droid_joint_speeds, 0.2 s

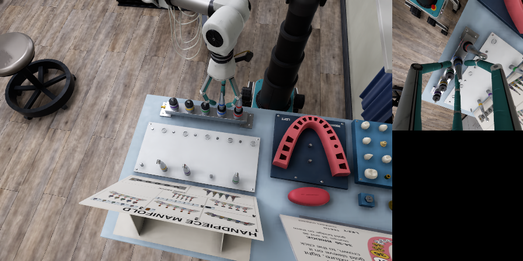R joints 48 61 -65 136 65 -93 68, 417 -230 105, 4 1 -100, 100 2 4, 38, tips 0 -24 199, 23 13 199, -21 12 199. Torso joints 489. Base. Camera 905 -146 868, -42 -17 -89, -22 97 -8

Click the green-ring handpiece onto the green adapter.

[0.35, 0.01, 0.20, 0.13, 0.49, -0.28, 0.10, 0.78, 0.000, -0.005, 0.003, -0.009, -0.002, 0.004, 0.000, 0.000, 0.000, 0.000, 0.000, 0.000, 0.00]
